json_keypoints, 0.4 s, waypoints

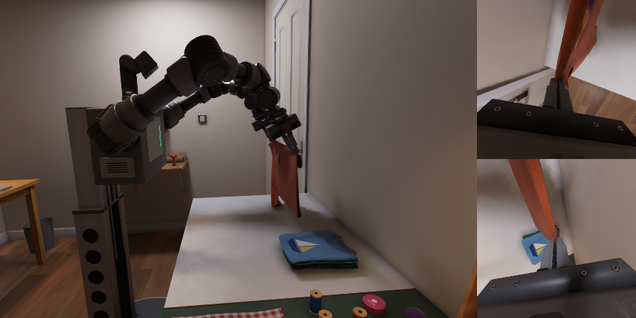R 669 -167 322, 45 1 -90, 89 4 45, 4. L 652 228 322, 44 2 -90, -90 -3 -44, 3. Base. Camera 435 -1090 468, 3 98 -18, 100 -4 -2
{"right": {"points": [615.7, -168.5, 429.8, 658.5, -167.4, 317.1, 679.8, -166.5, 327.7]}, "left": {"points": [599.4, 225.4, 429.9, 641.7, 227.4, 317.0, 662.7, 228.1, 327.4]}, "base": [0.0, 0.0, 0.000]}

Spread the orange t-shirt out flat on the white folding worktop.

{"right": {"points": [608.3, -169.3, 427.2, 649.6, -168.3, 313.8, 672.3, -167.3, 324.9]}, "left": {"points": [591.7, 224.7, 427.1, 634.6, 226.7, 314.6, 652.6, 227.3, 323.2]}}
